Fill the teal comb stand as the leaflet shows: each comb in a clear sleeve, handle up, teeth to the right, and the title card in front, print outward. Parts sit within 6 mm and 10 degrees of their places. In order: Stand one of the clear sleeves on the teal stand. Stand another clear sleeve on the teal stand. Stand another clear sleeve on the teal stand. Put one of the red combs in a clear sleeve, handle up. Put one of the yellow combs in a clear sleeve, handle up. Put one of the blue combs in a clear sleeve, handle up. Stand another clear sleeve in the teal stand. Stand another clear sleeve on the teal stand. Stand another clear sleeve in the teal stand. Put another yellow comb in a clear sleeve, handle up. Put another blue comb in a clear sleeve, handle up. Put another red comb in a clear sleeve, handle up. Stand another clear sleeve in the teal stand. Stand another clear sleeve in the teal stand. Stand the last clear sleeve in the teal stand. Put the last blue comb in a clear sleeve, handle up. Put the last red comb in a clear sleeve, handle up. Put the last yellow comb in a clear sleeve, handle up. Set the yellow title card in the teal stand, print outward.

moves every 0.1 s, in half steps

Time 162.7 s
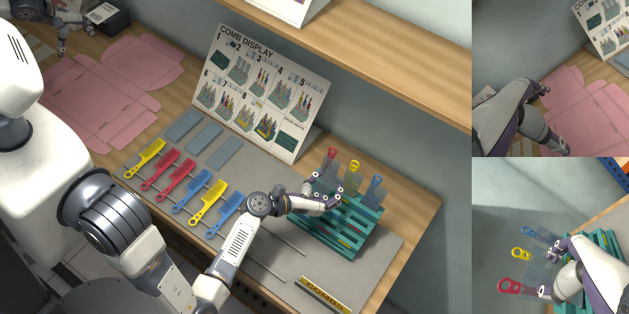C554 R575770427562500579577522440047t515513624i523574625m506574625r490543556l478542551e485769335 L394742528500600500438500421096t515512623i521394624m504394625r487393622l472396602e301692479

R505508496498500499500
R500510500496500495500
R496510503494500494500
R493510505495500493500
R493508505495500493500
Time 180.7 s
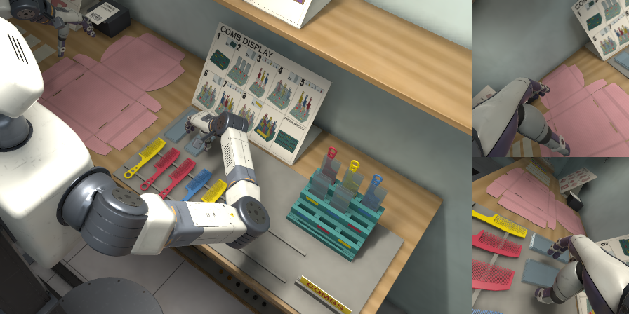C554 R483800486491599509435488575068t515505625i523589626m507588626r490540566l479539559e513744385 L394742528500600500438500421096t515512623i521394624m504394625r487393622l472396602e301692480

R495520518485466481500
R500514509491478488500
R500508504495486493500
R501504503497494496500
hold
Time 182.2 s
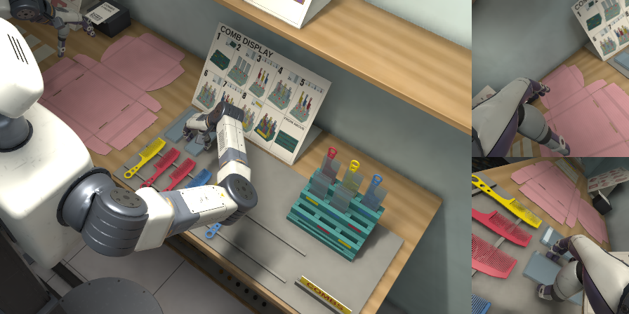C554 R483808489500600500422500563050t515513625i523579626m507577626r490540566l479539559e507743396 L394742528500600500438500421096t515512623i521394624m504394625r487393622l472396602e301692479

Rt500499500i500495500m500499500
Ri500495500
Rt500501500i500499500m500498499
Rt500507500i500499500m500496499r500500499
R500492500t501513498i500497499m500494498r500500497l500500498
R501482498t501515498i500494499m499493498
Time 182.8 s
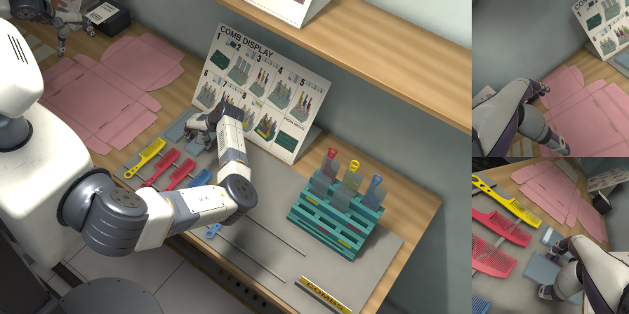C554 R483808488500600500422500563048t515513625i523576626m507576625r490540565l479539559e507743396 L394742528500600500438500421096t515512623i521394624m504394625r487393622l472396602e301692479

R500472496503510506500m499492498r500500497l501500497
R502470488509522514500i499493499m500491498r500500497
R507462474513538523500l501501498
R515452460517550532500r500500497l500500498
R531442442523562537500
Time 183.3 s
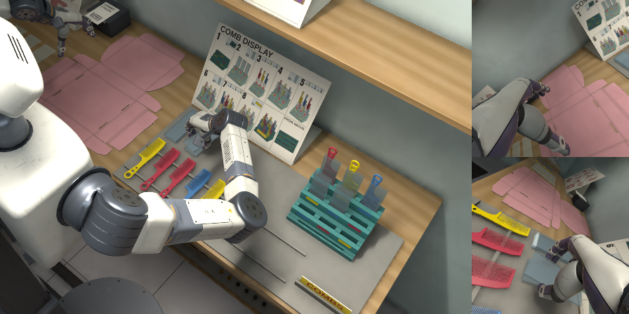C554 R484799485488599509439485578047t515514624i523575625m507575625r490540561l479540555e513746383 L394742528500600500438500421096t515512623i521394624m504394625r487393622l472396602e301692479

R550438425528568540500t500514498m499492498r500501497l500500498e534516332
R567436409530570541500
R581436401532570542500
R591440395533568540500r500501498l500501498
R598444394533564536500
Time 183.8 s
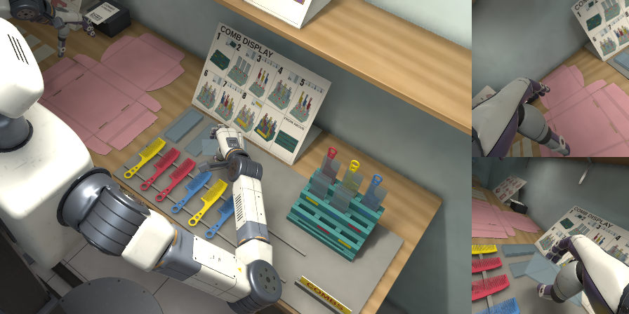C554 R500783465472584546500453588047t515514624i523575625m506575625r490541558l479540552e518746340 L394742528500600500438500421096t515512623i521394624m504394625r487393622l472396602e301692479

R602450396532560533500
R605456398532556533500r499501499l500501499
R608460401533554531500e499430402
R613462400533554531500e495434417
R612468402533552531500
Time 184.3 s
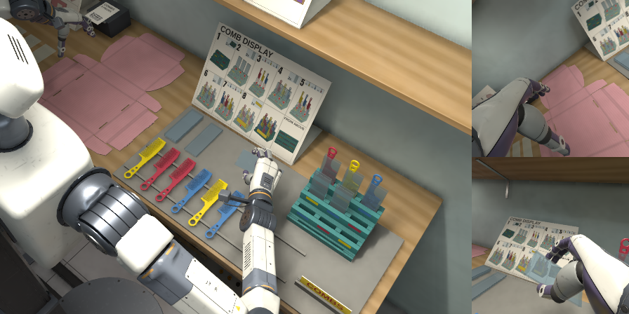C554 R525771441481560577552439560047t515514624i523575625m506575625r490542556l478542551e516732312 L394742528500600500438500421096t515512623i521394624m504394625r487393622l472396602e301692479

R616470403534550530500
R618474407534550530500
R621476411535550532500
R624480414538550534500
R629486417539550537500
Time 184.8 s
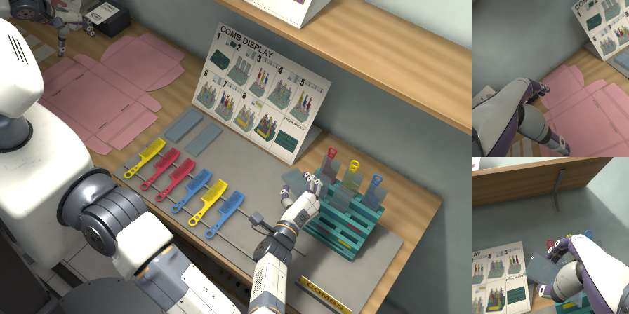C554 R554763420504533594583447515047t515514624i523575625m506575625r490542556l478542551e514722303 L394742528500600500438500421096t515512623i521394624m504394625r487393622l472396602e301692479

R630490423542552541500e488516496
R630496432542554543500e488530505
R628504444545556547500
R619510460546554550500
R597518480541548547500
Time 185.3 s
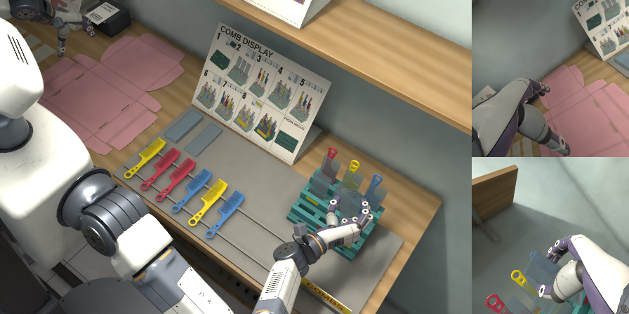C554 R586760405538505592592485463047t515514624i523575625m506575625r490542556l478542551e511730305 L394742528500600500438500421096t515512623i521394624m504394625r487393622l472396602e301692479

R576522498535542544500
R552522510527534535500
R534520516519526528500
R520516513512516520500
R512510511509510514500
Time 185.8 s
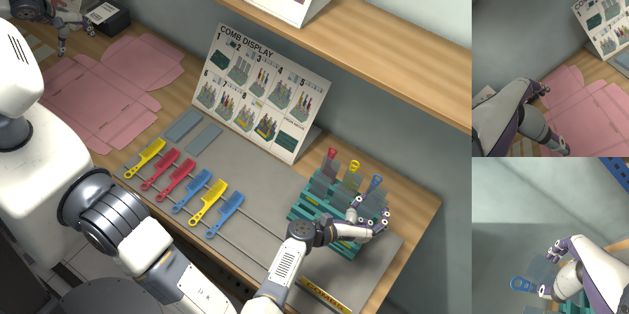C554 R600764406560500580578519441047t515514624i523575625m506575625r490542556l478542551e511742315 L394742528500600500438500421096t515512623i521394624m504394625r487393622l472396602e301692479

hold
hold
hold
hold
R500502500
R500506500
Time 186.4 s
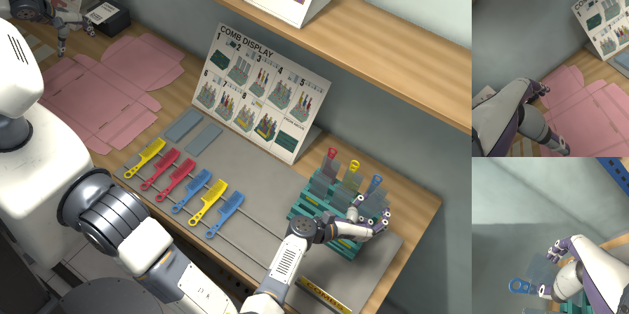C554 R600765406562500579577523440047t515514624i523575625m506575625r490542556l478542551e511743317 L394742528500600500438500421096t515512623i521394624m504394625r487393622l472396602e301692479

R500512500
R500514500
R500512500497502501500
R501510498
R504512497
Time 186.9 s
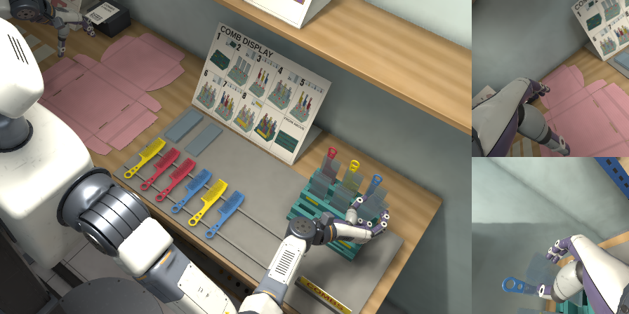C554 R600768406562502578576522439047t515514624i523575625m506575625r490542556l478542551e510744318 L394742528500600500438500421096t515512623i521394624m504394625r487393622l472396602e301692479

R506512494
R507508495
R508508493
R507508495
R504510497499500497500
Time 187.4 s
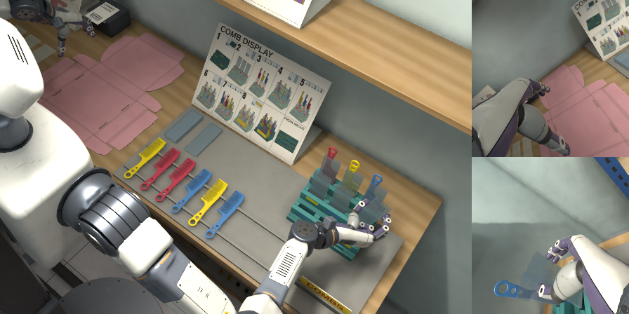C554 R602770405562501578576522439047t516514624i523575625m506575625r490542556l478542551e510745318 L394742528500600500438500421096t515512623i521394624m504394625r487393622l472396602e301692479

R498510499497500494500t499514498m501493498r500501500
R494510503495500493500
R494510503495500493500
R494508506495500493500
R494508506495500493500t497514498i500494499
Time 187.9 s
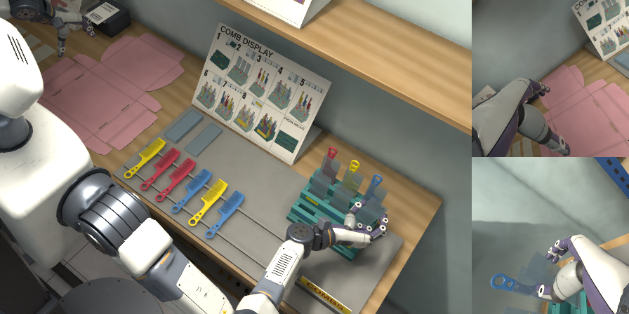C554 R601773406562501578577515438047t516513624i523575625m507575625r490543556l478542551e509747320 L394742528500600500438500421096t515512623i521394624m504394625r487393622l472396602e301692479

R493508505493500492500
R493510505493500492500
R493510505493500492500
R494510506495500493500
R494508506495500493500
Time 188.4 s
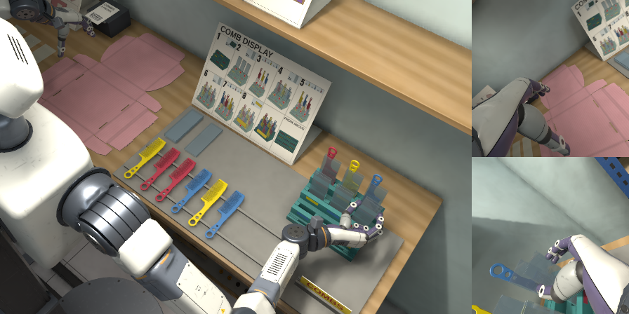C554 R599775407562501578578508438047t515513624i523575625m507575625r490543556l478542551e507750322 L394742528500600500438500421096t515512623i521394624m504394625r487393622l472396602e301692479

R494508506494500494500
R493508505494500494500e502502505
R494510503495500493500e501502507
R494512503495500493500
R496512503496500495500
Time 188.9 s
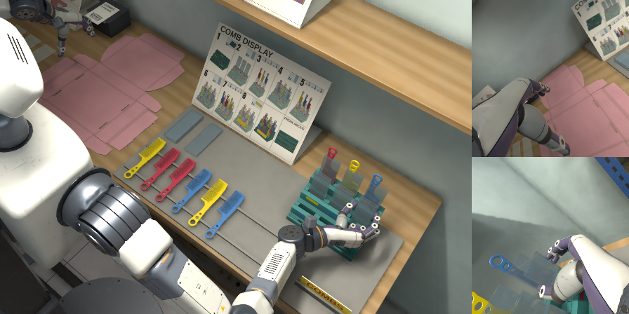C554 R597777409562501578578501438047t514513624i523575625m507575625r490543556l478542551e507751323 L394742528500600500438500421096t515512623i521394624m504394625r487393622l472396602e301692479

R499512502
R500512500t500514499m499493499
R500512500
R500508500
Rt501515498
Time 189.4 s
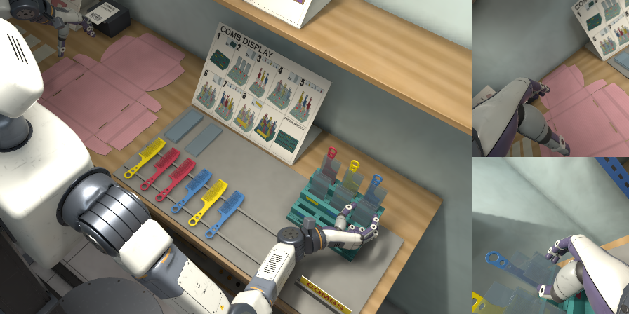C554 R597779409562501578578500438047t515514625i523575625m506575626r490543556l478542551e506752325 L394742528500600500438500421096t515512623i521394624m504394625r487393622l472396602e301692479

R500500500
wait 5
R500502500t500513498m500493498
Rt500506500i500497500m500497500
R499502497t500499500i500501500m500501500
R495502493t500497500i500503500m500503500
R486498483t500496500i500505500m500504500
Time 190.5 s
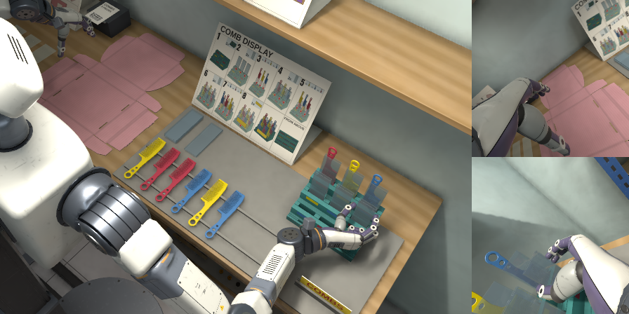C554 R597780408562501578578500438050t515512624i524577625m507577626r490543556l478542551e506752324 L394742528500600500438500421096t515512623i521394624m504394625r487393622l472396602e301692479

R479492475499498497500t500496500i500506500m500507500r500499502l500499501
R479488475495492493500t500499500m500505500r500500504l501498505
R482488479490482485500t500501500i500502500r500499504l500499504
R476488480484468475500r500498506l501498504
R465488481477456467500l501498503
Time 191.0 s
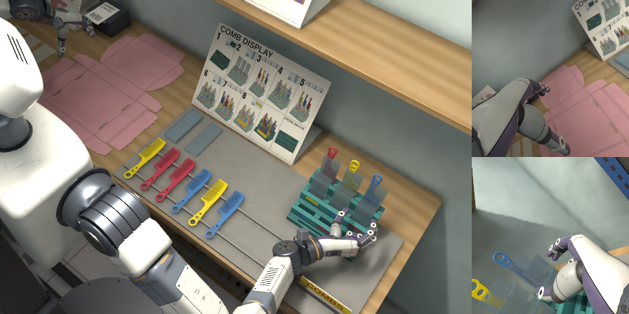C554 R592777403553501585584489447058t515510624i524583625m507583626r490541561l478540555e506746315 L394742528500600500438500421096t515512623i521394624m504394625r487393622l472396602e301692479

R445488479472448460500r500500503l501499503
R427488483469442456500r500500502e530424457
R408492489468440453500r500500502l500500501e531426469
R396496498467438452500l500500501
R386500504468440453500l500500501
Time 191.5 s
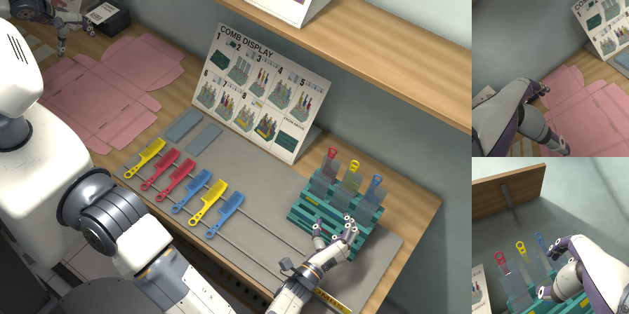C554 R572775400512514598586449497058t515510625i524583625m507583626r490541565l479538558e513729306 L394742528500600500438500421096t515512623i521394624m504394625r487393622l472396602e301692479

R376504510468438453500
R367508515468438453500
R364510520467438452500
R364512524468440453500
R364516529468440453500
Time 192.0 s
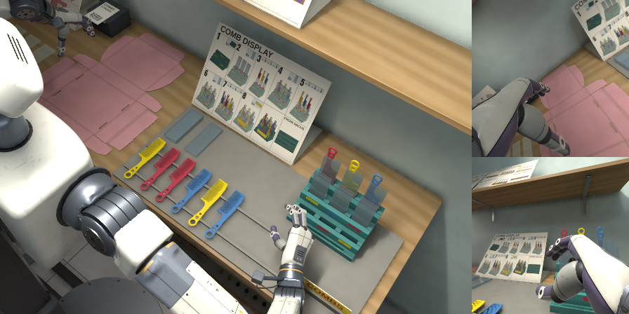C554 R538779404474544586549429551058t515510625i524583625m507583626r490541566l478539559e517716303 L394742528500600500438500421096t515512623i521394624m504394625r487393622l472396602e301692479

R363520531468440453500
R362524532468438453500
R370526534468438453500
R379528535470440454500
R395528534471446457500
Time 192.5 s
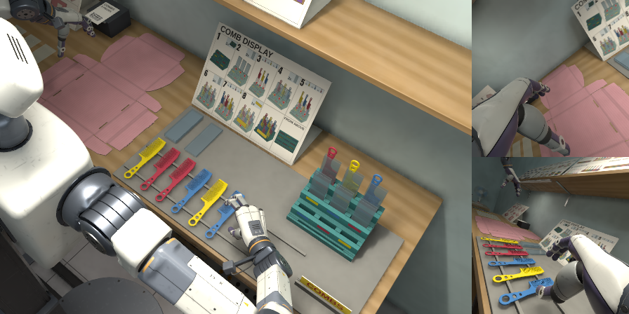C554 R505787410462576552488440579058t515510625i524583625m507583626r490541566l478539559e521712306 L394742528500600500438500421096t515512623i521394624m504394625r487393622l472396602e301692479

R413528530475452462500
R428526527478456465500
R437526525479458468500
R446528523479458468500
R451534523477458467500
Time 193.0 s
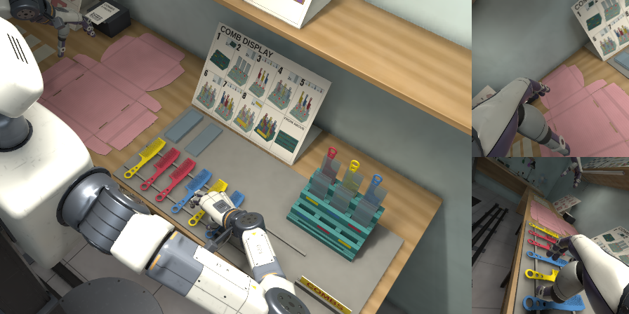C554 R488795415473594522443466575058t515510625i524583625m507583626r490541566l478539559e527717319 L394742528500600500438500421096t515512623i521394624m504394625r487393622l472396602e301692480

R462536520475458466500
R470536518477458467500
R483532514479464471500
R491526509486472476500
R497516505491482484500
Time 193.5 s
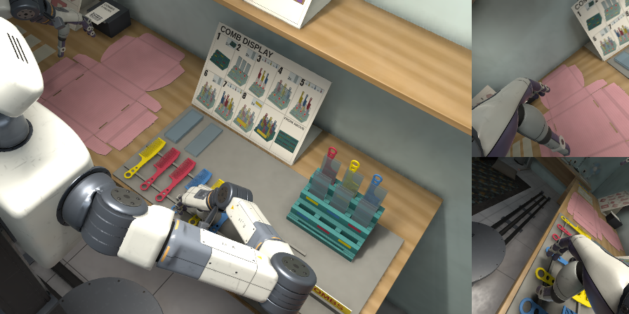C554 R482803418494600500417495556058t515510625i524583625m507583626r490541566l478539559e531721337 L394742528500600500438500421096t515512623i521394624m504394625r487393622l472396602e301692479

R498510504494490490500
R499506502496496495500
hold
R500500500
hold
hold
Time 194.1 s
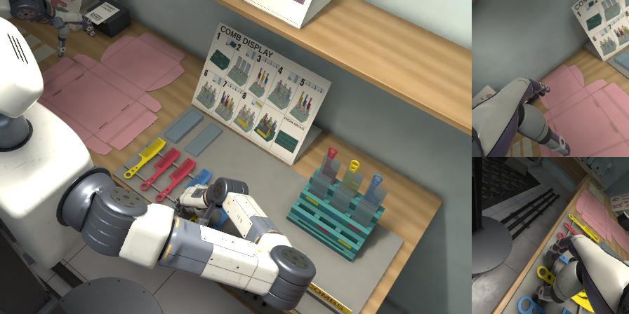C554 R482804418499600497415501552058t515510625i524583625m507583626r490541566l478539559e532722341 L394742528500600500438500421096t515512623i521394624m504394625r487393622l472396602e301692479

R500502500t500505500i500495500m500494499
R499504502502498501500
R499506502i500495500m500494500
R501508503t500504500i500495500m500495500
R499512502t500504500i500495500m500495500
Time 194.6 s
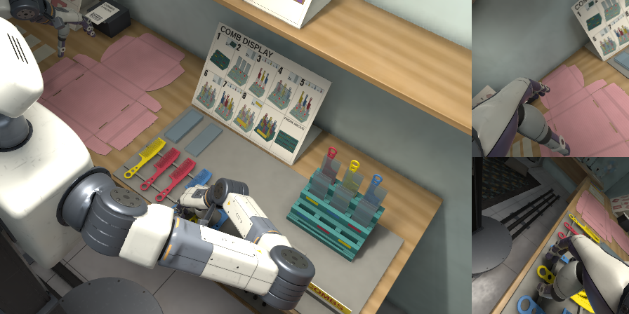C554 R482806418498600497414500551044t515516625i524575625m507575625r490541566l478539559e532723341 L394742528500600500438500421096t515512623i521394624m504394625r487393622l472396602e301692479

R500516500t500504500i500495500m500495500
R498518499t500504500i500495500m500495500
R500516500t500505500i500495500m500495500
R500510500t500505500i500495500m500495500
Rt500505500i500495500m500495500
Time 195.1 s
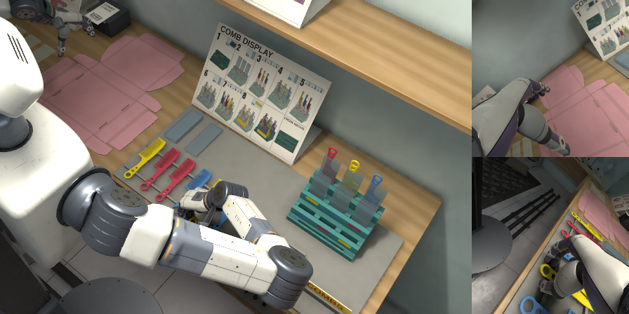C554 R482809418498600497414500551029t515523625i524567626m507567625r490541566l478539559e531725342 L394742528500600500438500421096t515512623i521394624m504394625r487393622l472396602e301692479

Rt500505500i500495500m500495500
Rt500505500i500494500m500495500
Rt499505500i500494500m500495500
Rt499501500i500499500m500495500
Rt500505499i500498499m500499499
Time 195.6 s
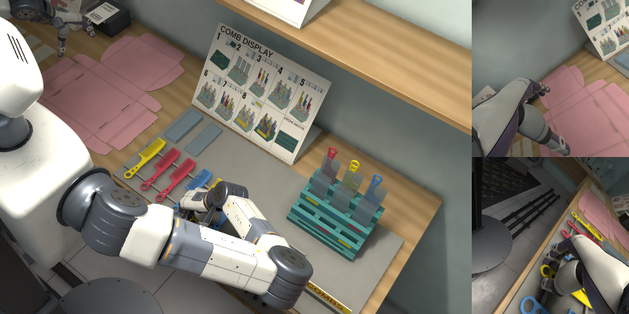C554 R482809418498600497414500551021t515526625i524562626m507561626r490541566l478539559e531725342 L394742528500600500438500421096t515512623i521394624m504394625r487393622l472396602e301692479

Rt501511497i499495498m499497498r500500498l501501499
Rt502517495i499492498m499494497r500500497l501501497
Rt502517495i499492498m499493497
Ri498491497m500492496r500500497l501500497
R500498500m500491497r500500497
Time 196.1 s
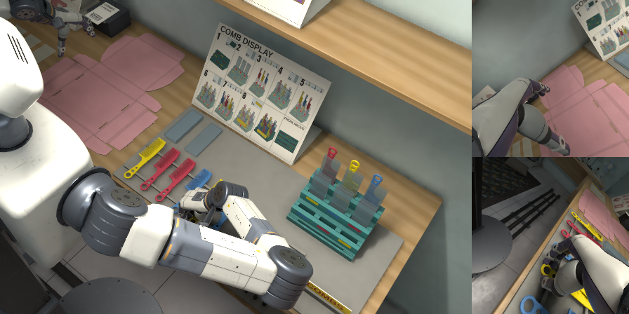C554 R482809418498600497414500551018t515529624i524562626m506561625r490541562l479539556e531725342 L394742528500600500438500421096t515512623i521394624m504394625r487393622l472396602e301692479

R500490500m500492497l500500498
R500480500501502503500r500500497l500500498
R499474497507508508500
R500472491515514519500r500501497l500501498
R506464485523522528500
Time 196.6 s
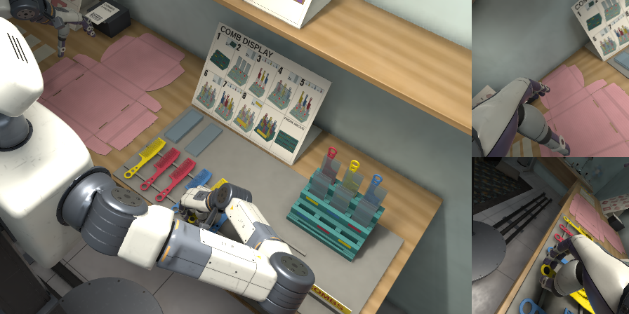C554 R481804418490599504418489557018t515528624i523562625m506561625r490541558l479540552e531723337 L394742528500600500438500421096t515512623i521394624m504394625r487393622l472396602e301692479

R512454482528528536500
R521444482531532539500r500501499l500501499
R529440484533534540500
R536438483533536540500
R544434483533536540500r499501499l500501499
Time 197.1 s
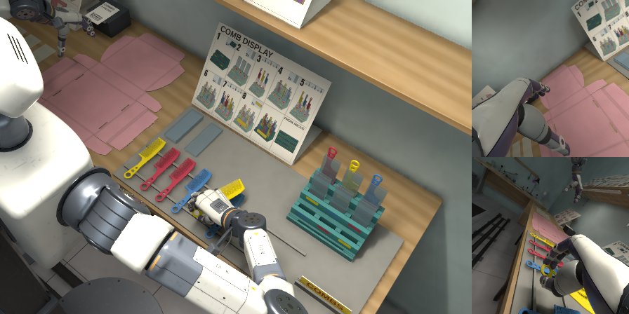C554 R487789414464587535446450568018t516528624i523562625m506561625r490542557l478541551e525717316 L394742528500600500438500421096t515512623i521394624m504394625r487393622l472396602e301692479

R555424482537538545500
R566414483541542550500
R579406484546546554500
R587402486545548556500
R597400489548548558500
